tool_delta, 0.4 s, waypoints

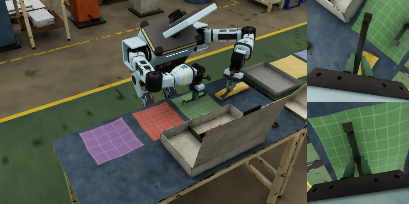R 257 1225 1651, 0 100 0, 52 0 -86, 19. L 477 1177 1678, -15 97 -20, -80 0 61, 19. Base. Camera 1272, -1 61 80, 100 1 0

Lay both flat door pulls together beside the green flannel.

R501503510500500502481 L500500499500500500481 B500500500
